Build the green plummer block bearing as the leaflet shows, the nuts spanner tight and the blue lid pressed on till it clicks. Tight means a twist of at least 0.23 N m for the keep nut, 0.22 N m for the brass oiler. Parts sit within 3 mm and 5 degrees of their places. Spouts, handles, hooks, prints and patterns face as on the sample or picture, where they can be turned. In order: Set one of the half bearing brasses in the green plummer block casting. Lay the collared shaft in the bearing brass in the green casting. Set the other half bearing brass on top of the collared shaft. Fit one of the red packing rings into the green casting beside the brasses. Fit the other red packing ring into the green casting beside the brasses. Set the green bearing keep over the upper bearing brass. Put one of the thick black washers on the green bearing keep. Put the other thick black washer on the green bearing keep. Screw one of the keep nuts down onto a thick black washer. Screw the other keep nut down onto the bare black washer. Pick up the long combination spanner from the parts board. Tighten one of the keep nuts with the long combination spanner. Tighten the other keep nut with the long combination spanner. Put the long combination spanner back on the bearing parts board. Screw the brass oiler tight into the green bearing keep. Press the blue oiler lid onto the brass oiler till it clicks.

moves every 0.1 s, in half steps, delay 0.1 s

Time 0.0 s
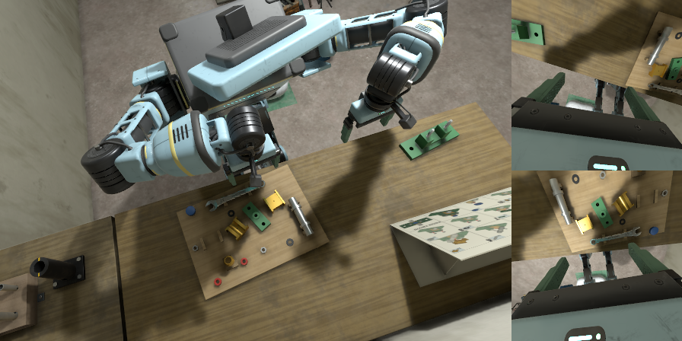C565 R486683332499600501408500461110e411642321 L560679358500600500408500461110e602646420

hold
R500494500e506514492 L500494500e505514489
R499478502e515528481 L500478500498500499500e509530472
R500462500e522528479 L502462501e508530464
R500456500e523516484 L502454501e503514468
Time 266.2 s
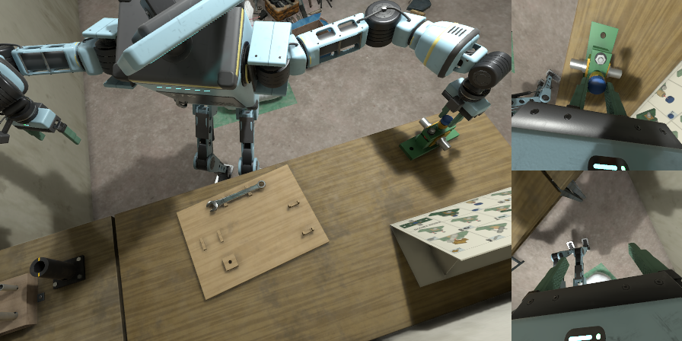C565 R340684366500600500401500516110e294658421 L636711383500600499543500410031e580660437

L500510500
L500514500
L500520500
L500524500
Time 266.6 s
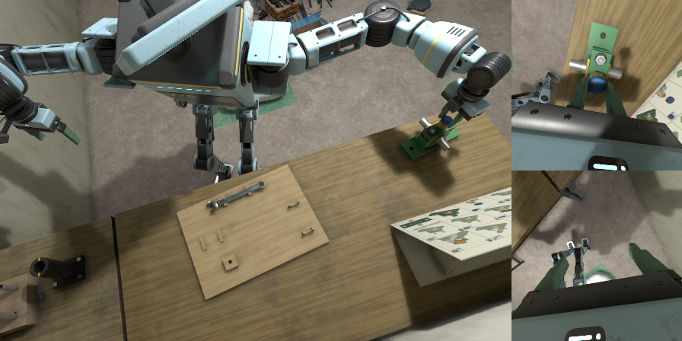C565 R339685366500600500401500516110e294658421 L636711384501600499543499410031e580661438

L500528500
L500532500
L500536500
L500538500
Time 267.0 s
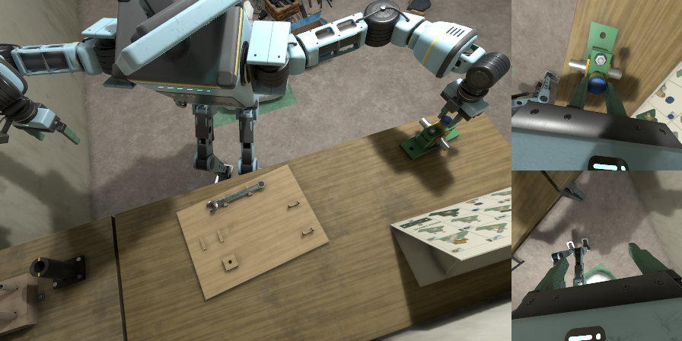C565 R339685366500600500401500516110e294658421 L636712383501600499544498410032e580661438

L501540501
L501538501
hold
hold
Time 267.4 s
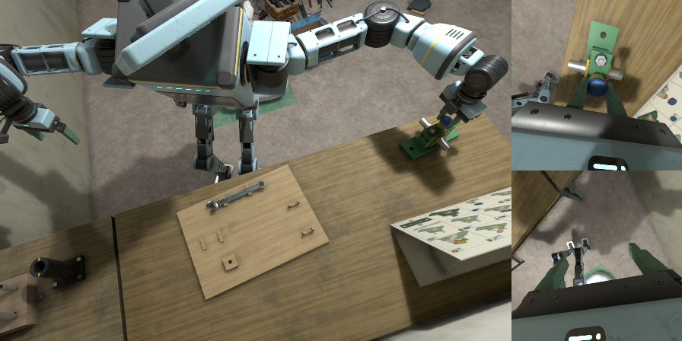C565 R339685366500600500401500516110e294658421 L636714383501600499543499410032e580661438

hold
L501516501
L501506501
L501504501
L501504501501500501510
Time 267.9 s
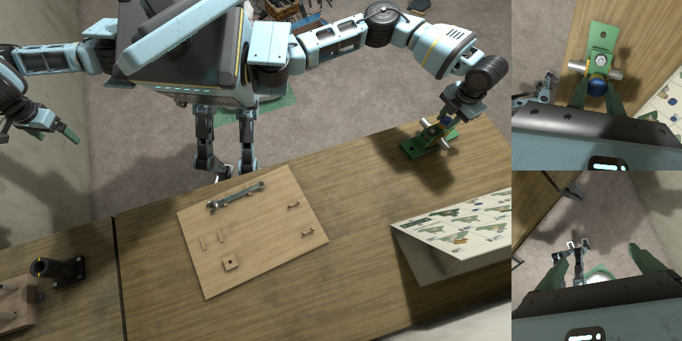C565 R339685366500600500401500516110e294659421 L636714383500600499543499410031e580661438

L501504501501500501509
hold
hold
L500496500
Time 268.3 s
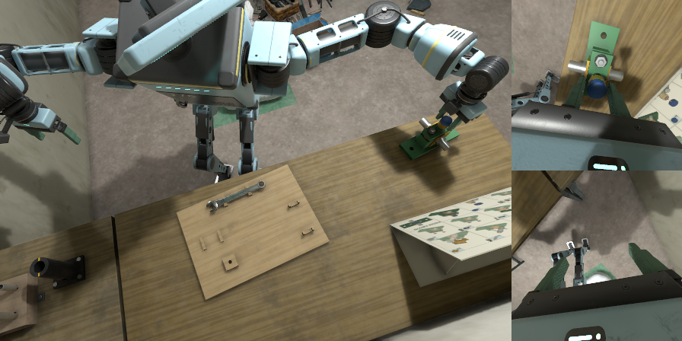C565 R340684366500600500401500516110e294658421 L636714384500600500543500410040e580661438

L500478500
L494458500500500500526
L471438506
L444430512e483484541
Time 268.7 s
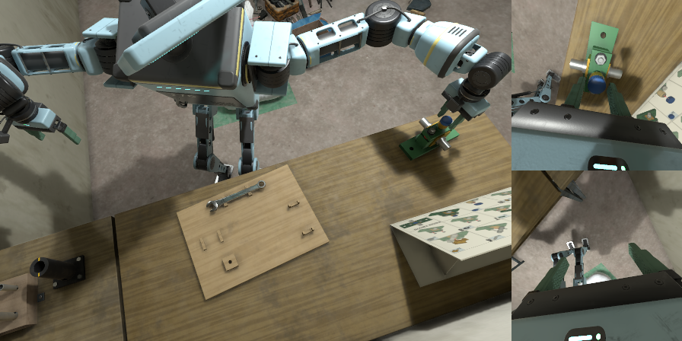C565 R340684366500600500401500516110e294658421 L636709384500600500543500410048e579660438

L416444519501500499500e474492560
L401466521
L415482518
L443492513
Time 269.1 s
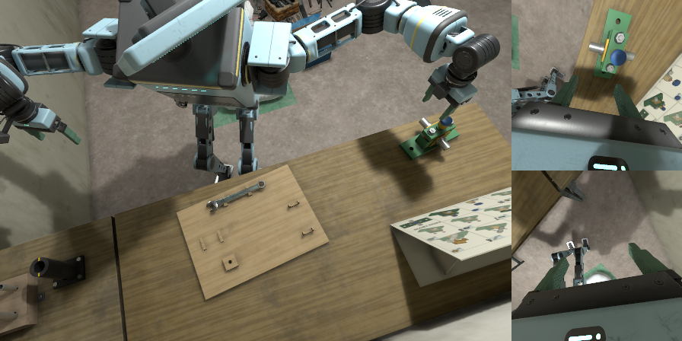C565 R340684366500600500401500516110e294659421 L619698387501600500543500410066e574657449

L471498506
hold
hold
hold
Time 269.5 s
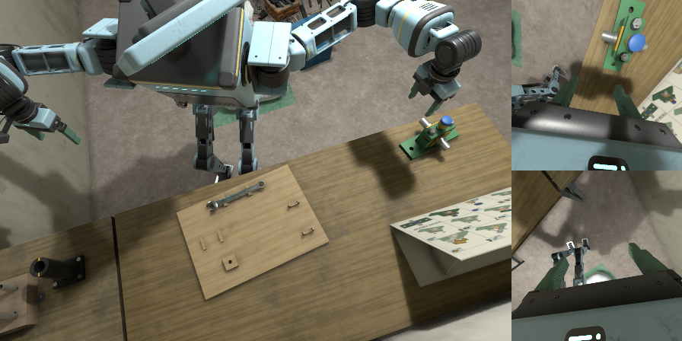C565 R340684366500600500401500516110e294659421 L611696389500600500543500410066e571656454

hold
hold
hold
hold
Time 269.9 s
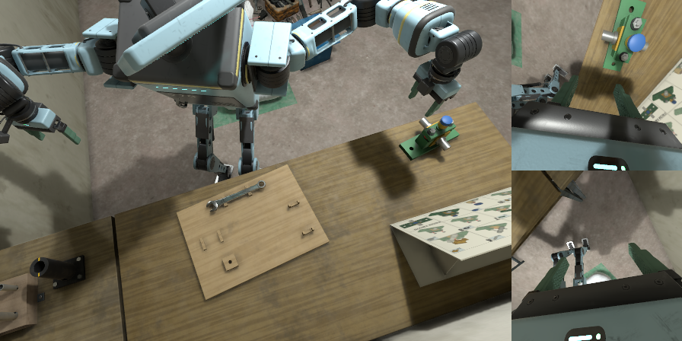C565 R340684366500600500401500516110e294659421 L611696389500600500543500410066e571656454

hold
hold
hold
hold
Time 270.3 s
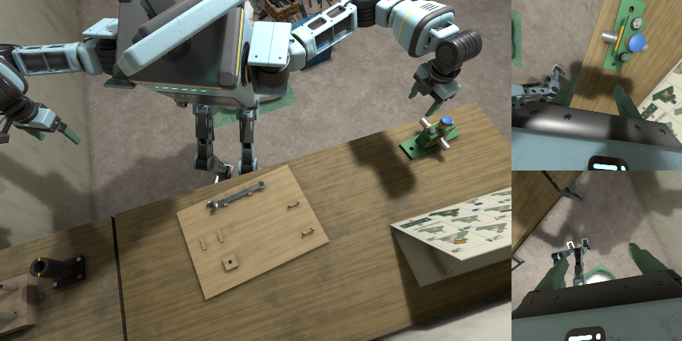C565 R340684366500600500401500516110e294659421 L611696389500600500543500410066e571656454

done
